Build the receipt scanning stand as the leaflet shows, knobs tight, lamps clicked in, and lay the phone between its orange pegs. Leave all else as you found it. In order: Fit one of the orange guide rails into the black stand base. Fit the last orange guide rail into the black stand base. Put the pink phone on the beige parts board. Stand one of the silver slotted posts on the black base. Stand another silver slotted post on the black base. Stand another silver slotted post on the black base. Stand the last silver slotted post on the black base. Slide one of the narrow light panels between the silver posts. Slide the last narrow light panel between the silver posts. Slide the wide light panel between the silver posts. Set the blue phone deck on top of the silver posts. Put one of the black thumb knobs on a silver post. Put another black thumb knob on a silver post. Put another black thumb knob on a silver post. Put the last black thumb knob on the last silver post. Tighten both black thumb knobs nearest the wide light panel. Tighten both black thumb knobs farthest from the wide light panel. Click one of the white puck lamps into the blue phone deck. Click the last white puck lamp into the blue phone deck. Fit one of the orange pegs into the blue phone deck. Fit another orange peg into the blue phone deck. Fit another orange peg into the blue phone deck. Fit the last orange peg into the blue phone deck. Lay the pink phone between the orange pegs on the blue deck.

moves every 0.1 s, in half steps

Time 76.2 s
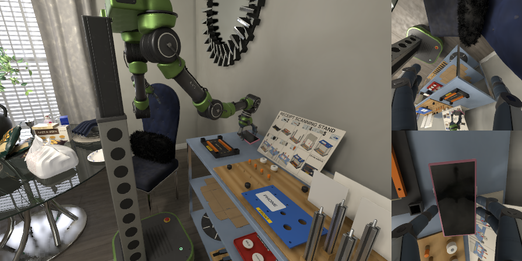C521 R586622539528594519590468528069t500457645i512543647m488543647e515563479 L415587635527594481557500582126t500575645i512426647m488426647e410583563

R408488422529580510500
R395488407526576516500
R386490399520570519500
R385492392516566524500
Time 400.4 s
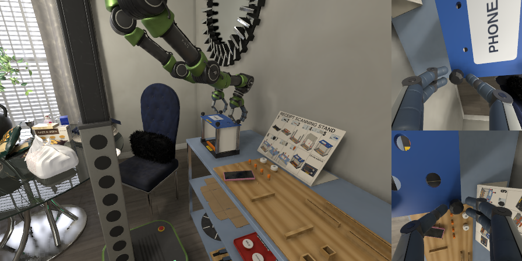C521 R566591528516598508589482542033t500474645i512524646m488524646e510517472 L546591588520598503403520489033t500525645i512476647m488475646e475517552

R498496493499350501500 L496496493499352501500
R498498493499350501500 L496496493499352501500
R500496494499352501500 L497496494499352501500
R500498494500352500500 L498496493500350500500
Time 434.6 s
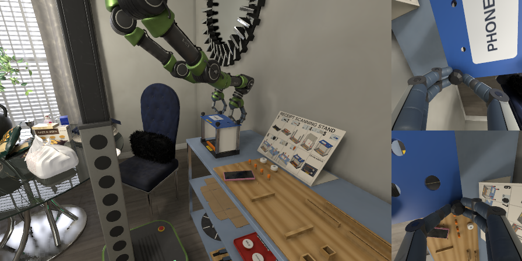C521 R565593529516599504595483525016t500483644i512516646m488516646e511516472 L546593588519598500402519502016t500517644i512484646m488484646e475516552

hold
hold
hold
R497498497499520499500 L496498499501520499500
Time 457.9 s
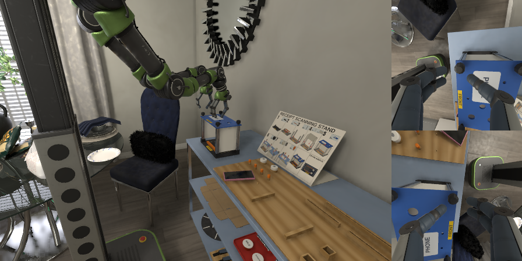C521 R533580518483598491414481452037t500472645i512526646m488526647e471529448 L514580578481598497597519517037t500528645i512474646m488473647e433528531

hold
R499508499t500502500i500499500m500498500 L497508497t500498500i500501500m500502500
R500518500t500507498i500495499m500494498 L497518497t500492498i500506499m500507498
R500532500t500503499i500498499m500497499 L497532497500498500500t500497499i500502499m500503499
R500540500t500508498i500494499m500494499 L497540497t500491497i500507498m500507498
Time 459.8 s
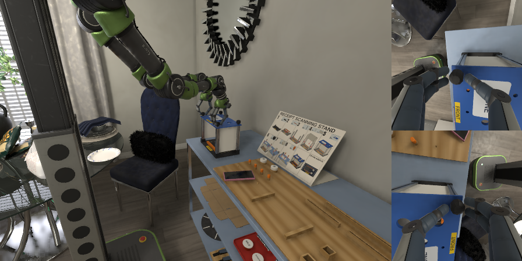C521 R533591519483598491414481452026t500478645i512521647m488521647e471529449 L514591578481598496596519518026t500522646i512479647m488479647e433529531

Rt500504500i500495500m500495500 Lt500495500i500505500m500505500
Rt500504500i500495500m500495500 Lt500495500i500505500m500505500
Rt500504500i500500499m500495500 Lt500500499i500505500m500501500
Rt500501499i500498499m500499499 Lt500497499i500502499m500502499
Rt500504498i500495498m500497498 Lt500493497i500504498m500504498
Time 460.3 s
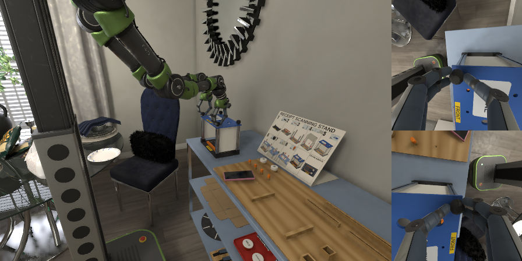C521 R533591519483598491414481452020t500481646i512519647m488517647e471529449 L514591578481598496596519518021t500520646i512483647m488482647e433529531

Rt500506498i500494498m500496498 Lt500492497
Lt500494498i500503499
Li500504499m500505499
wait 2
R498496496500522500500i500494499m500495499 L498498496501522499500t500494498
R500498494500548500500 L498498496500548500500
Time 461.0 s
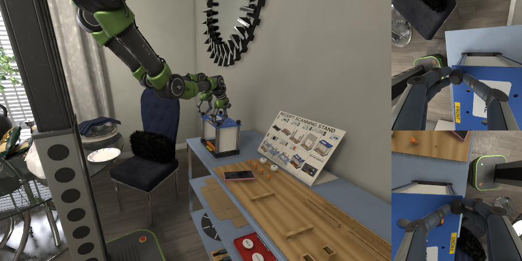C521 R533591519483598491414481453019t500481645i512518646m488517646e471529449 L514591578481598497597519516019t500519645i512483647m488482647e433529531

R498498493500586500500t500506498 L498498493500586500500
R498498493500614500500 L498498493500616500500i500505498
R500498492500636500500i500494498 L497498492500636500500t500493498m500505498
R500498492499644499500 L497498492500644500500t500492498
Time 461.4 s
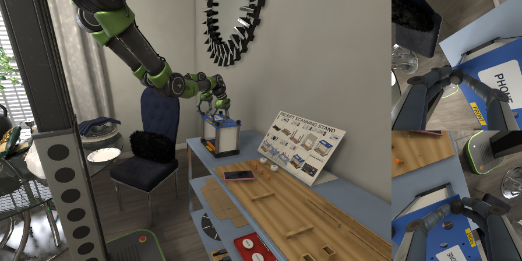C521 R533591518480598499402480493019t500481645i512517647m488517646e472527451 L514591577481598505595520475019t500519645i512483646m488483647e434527533

R497498492499648499500t500507497m500495498 L496498493499648499500t500491497i500505498m500506498
R496498493499650499500t500508497i500493498m500494498 L496498493499650499500
R496498493499650499500 L494496495497650500500i500506498
R496496493499650499500i500494498m500495498 L493496496499650501500
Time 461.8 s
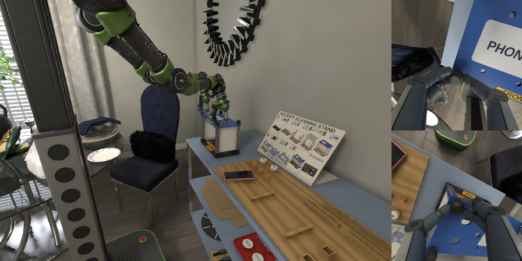C521 R533591518487598515433480571018t500481645i512517647m488516646e474523455 L514592577492598519541520411018t500518645i512483646m488483646e438523536

R494496495497650500500 L493496496499650501500
R494496495499650501500 L491496497499650501500
R493496496499650501500 L491496497499650501500
R493498496499648501500 L491496497499648501500
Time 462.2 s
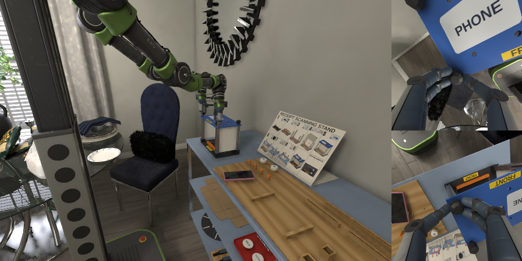C521 R532592518501598520504480598018t500481645i512517647m488516646e478517458 L513592577507598519464520409018t500518645i512483646m488483646e442517538

R491496497499648501500 L493496499499648501500
R493498499499650501500 L494498500499650501500
R493496499500650500500 L494498500500650503500
R494496500500650500500 L494496500500650503500
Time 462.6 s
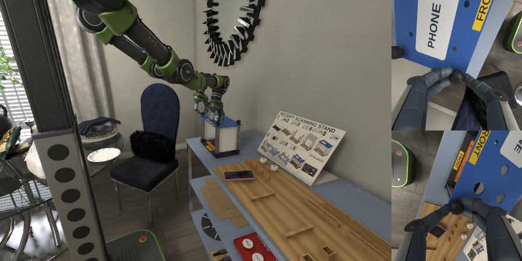C521 R532592518515598513573480566018t500481645i512517647m488516646e481515458 L513592578519598508410520461018t500518645i512483646m488483646e445515537

R494498500500650500500 L496496502501650501500
R496498502501650501500 L496496502501650501500
R496498502501650501500 L496498502501650501500
R497496503501650501500 L497498503501650501500
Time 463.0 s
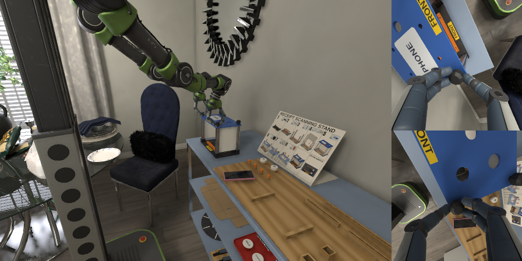C521 R532592518520598500598480504018t500481645i512517647m488516646e480519455 L513592578519598494406520528018t500518645i512483646m488483646e443518534

R497498503501650501500 L499498501501650501500
R499498501501650501500 L500498500501650501500
R499498501503650500500 L501498499503650500500
R501496501503650500500 L501496499503650500500
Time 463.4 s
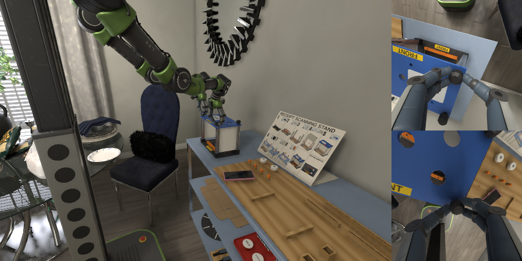C521 R532592519513598484564480426018t500481645i512517647m488516646e477523451 L513592578507598481463520591018t500518645i512483646m488483646e439523531

R501498499503650500500 L501498499503650500500
R503498500503642500500 L501498499503642500500
R500498500503604500500 L501496499504606498500
R499496501503562500500 L500496500
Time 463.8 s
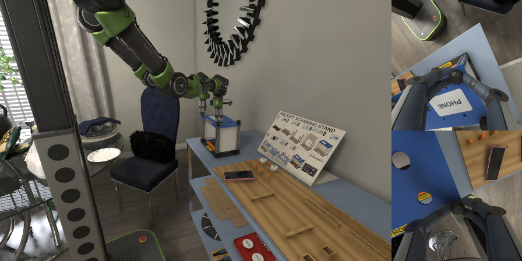C521 R533592519499598480497480402018t500481645i512517647m488516646e474527448 L514592578493598482535520592018t500518645i512483646m488483646e435527530

hold
hold
hold
hold
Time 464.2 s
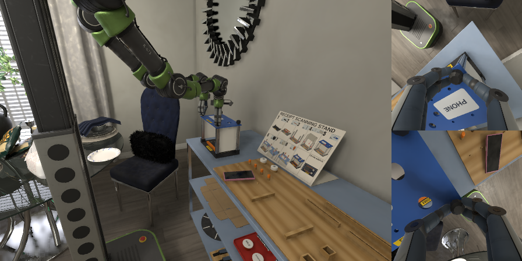C521 R533592519497598481485481403018t500482645i512517647m488517646e473528448 L514592578491598484545519587018t500518645i512483646m488483646e435528530

Rt500505499i500495499m500496499 Lt500494498i500504498m500505498
R498496496499496499500t500502500i500498500m500499500 L497498497500498500500t500498500i500502500m500502500
R497496497499492499500t500499500i500501500m500501500 L497496497500494500500t500501500i500499500m500499500
R497496497500480500500t500498500i500502500m500502500 L497496497500482500500t500502500i500498500m500498500
R496496496500442500500t500497499i500503499m500503499 L494496497500442500500t500503500i500497500m500497500
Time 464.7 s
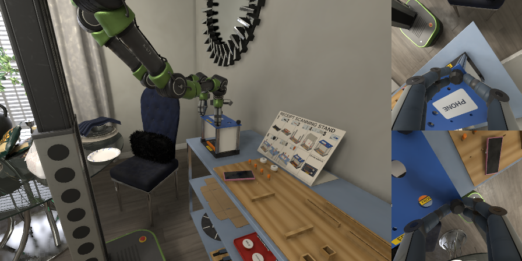C521 R532591519498598481491481402022t500480645i512520647m488518647e473528448 L513591578492598483541519589023t500520645i512481646m488481647e435528530

R494494495500400500500t500496500i500504500m500504500 L494494497500400500500t500504500i500496500m500496500
R494496495500366500500i500505500m500505500 L493494499500366500500t500504500i500495500m500495500
R493496496501350501500t500497501 L493494499500348500500t500503500
R493498496501344501500m500503500 L491496497500342500500
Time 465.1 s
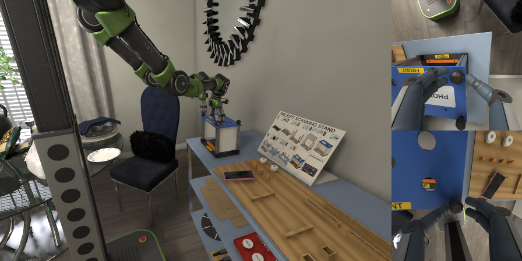C521 R532591518510598482545479413030t500476645i512524647m488523646e476525449 L513591578503598480486520597031t500524645i512477646m488476647e437526530

R493498496501340501500 L493496496501340501500t500501500
R494498495500340503500t500499500 L493498496501340501500
R494496495500340503500 L494496495501340501500
R496496493500340503500 L494498495501340501500
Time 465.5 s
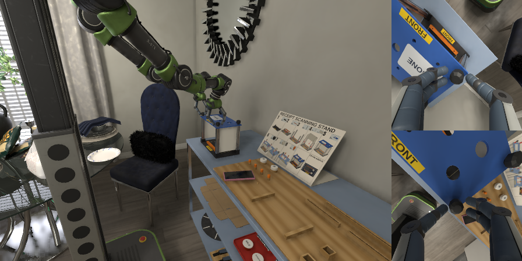C521 R532591518520598497597479486033t500475646i512525647m488524646e479520453 L513591578518598491413520544033t500525645i512476646m488476647e442520533

R494498492500340503500 L494496495500342503500
R497496492499340501500 L496496493499342501500
R497496492499342501500 L496496493499340501500
R498496493499342501500 L496496493499340501500
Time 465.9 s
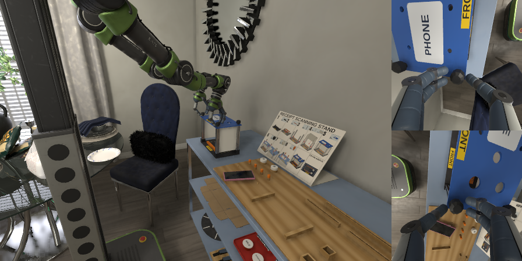C521 R533591518516598514574479564033t500474646i512525647m488524646e480516457 L513591577519598508409520464033t500525645i512476646m488476647e445516536

R498498493496340502500 L497496492499340501500
R500498494497340500500 L497496492497340500500
R501496493497340500500 L498496493497340500500
R501496493497340500500 L500498494499340499500
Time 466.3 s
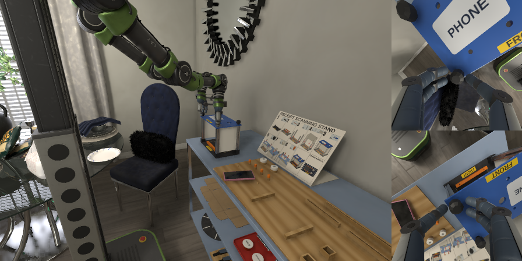C521 R533591518502598520512480597033t500474646i512525647m488524646e479517458 L513591577509598518457520412033t500525645i512476646m488476647e443517538

R503498494499340499500 L501498496499340499500
R503498497499340499500 L503496494499340499500
R503498497499340499500 L501496496499340499500
R501498499499340499500 L503496497497340497500
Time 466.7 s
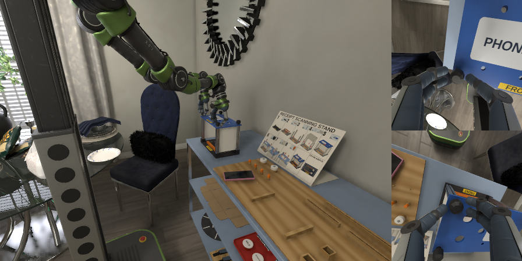C521 R533591518485598513427480566033t500474646i512525647m488524646e475522455 L514591577490598518548521415033t500525645i512476646m488476647e438522536

R501498499500340497500 L501498499497340497500
R500498500500340497500 L501498499500340497500
R500498500501344496500 L501498501500344497500
R500500500501364496500 L501500499500364497500
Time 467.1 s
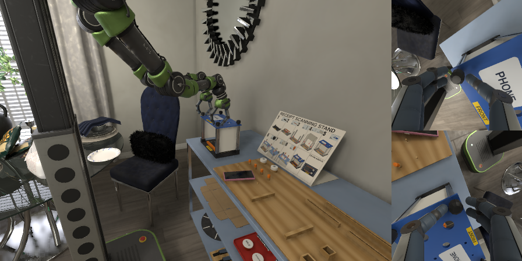C521 R533591519480598497403480489033t500474646i512525647m488524646e472527451 L513591578480598504596520479033t500525645i512476646m488476647e434527533

R501502501503392497500 L501502499501390496500
R501502499501430499500 L501502499501430499500
R501500499501462499500 L501500499501462499500
hold
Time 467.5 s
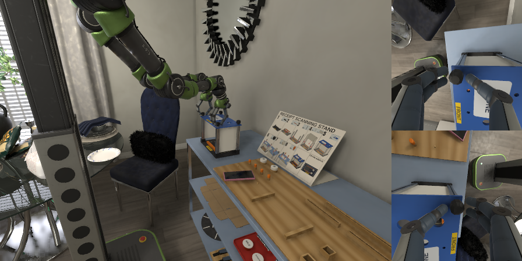C521 R533591519483598491414481453033t500474646i512525647m488524646e471528449 L514591578481598497597519517033t500525645i512476646m488476647e433528532

hold
hold
hold
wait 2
Rt500505500i500494500m500496500 Lt500495500i500505500m500505500
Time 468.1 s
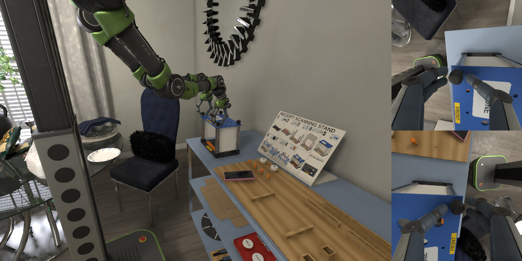C521 R533591519484598491414481452033t500475646i512525647m488524646e471529449 L514592578481598497597519518032t500525645i512476646m488476647e433528531

hold
Rt500505500i500494500m500496500 Lt500495500m500505500
Rt500505500i500494499m500496500 Lt500495500i500505500m500505500
Rt500505500i500494500m500496501 Lt500495500i500505500m500505500
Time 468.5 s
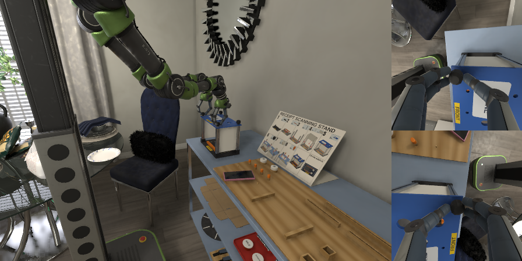C521 R533591519484598491414481452021t500480646i512518647m488519646e471529449 L514592578481598497597519518021t500519646i512481647m488481647e433528531

Rt500500499i500499500m500496501 Lt500501500i500505500m500501500
Rt500502499i500498499m500499500 Lt500497499i500501499m500503499
Rt500506498i500496498m500497498 Lt500493497i500503498m500505498
Rt500510497i500493497m500496497 Lt500491497i500504498m500506498
Rt500511497m500495498
Ri500493498 Li500505499m500506498
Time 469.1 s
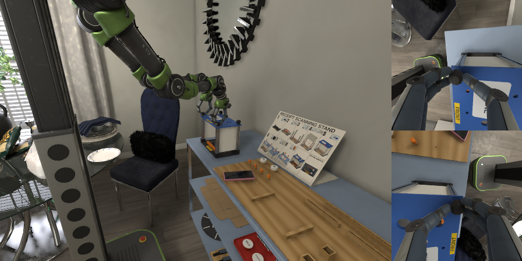C521 R533592519484598491414481452019t500481645i512517647m488518646e471529449 L514592578481598497597519518019t500518645i512482646m488482647e433528531

Rt500509497m500494498
Rt500508497i500492497 Lm500507498
Lt500492497i500505498
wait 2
R498498496500522500500 L498496496500522500500i500506498
R498498496500548500500 L497496494500548500500
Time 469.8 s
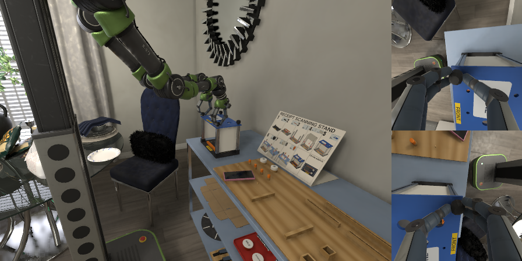C521 R533592519483598491412481456019t500482645i512517646m488518646e471529449 L514592578481598497597519514019t500518645i512483646m488482647e433528531

R498498493500584500500 L497496492500586500500
R498498493500614500500 L497496492500614500500
R497498492500634500500 L497496492500634500500
R497496492500644500500 L497496492500644500500
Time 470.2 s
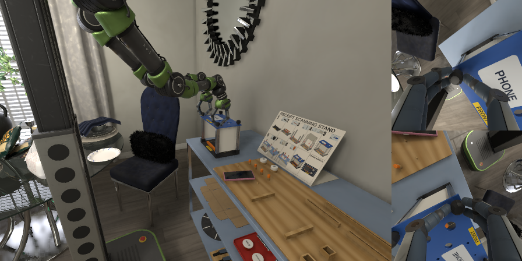C521 R533592518480598503403480511019t500482645i512517646m488518646e472527451 L514592577482598509588520458019t500519645i512483646m488483647e434527533

R497498492499648499500 L494496492499648499500
R496496493499650499500 L493496493499650499500
R496496493499650499500 L493496493497650500500
R494496495499650499500 L493496496499650501500
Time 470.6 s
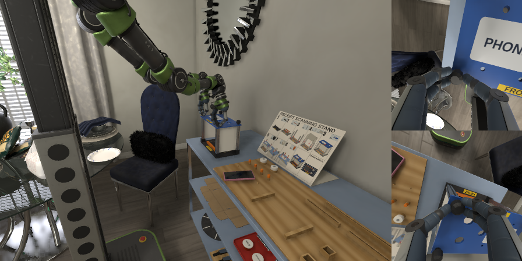C521 R533592518488598516440480577019t500482645i512517646m488518646e474523455 L513592577494598519532520407019t500519645i512483646m488483647e437523536

R494498495499650501500 L493496496499650501500
R493496496499650501500 L491496497499650501500
R493498496499650501500 L491496497499648501500
R491498497499648501500 L493496499499648501500
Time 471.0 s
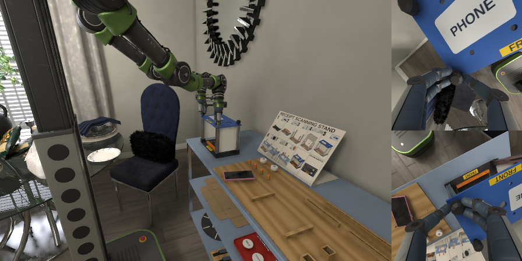C521 R532592518503598519513480597019t500482645i512517646m488518646e478517458 L513592577509598518456520412019t500519645i512483646m488483647e442517538

R491496497499648501500 L493496499499648501500
R492496500501650501500 L493496502500650503500
R492496500501650501500 L493498502500650503500
R494496500501650501500 L494496503500650503500
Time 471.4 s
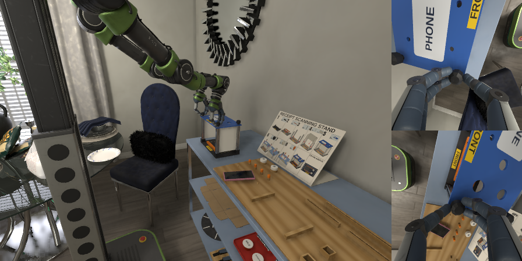C521 R532592518517598511578480559019t500482645i512517646m488518646e480515458 L513592578519598506407520470019t500519645i512483646m488483647e445515537

R494498500501650501500 L496496502501650501500
R496498502501650501500 L496496502501650501500
R496498502501650501500 L496498502501650501500
R496498502501650501500 L499496501501650501500
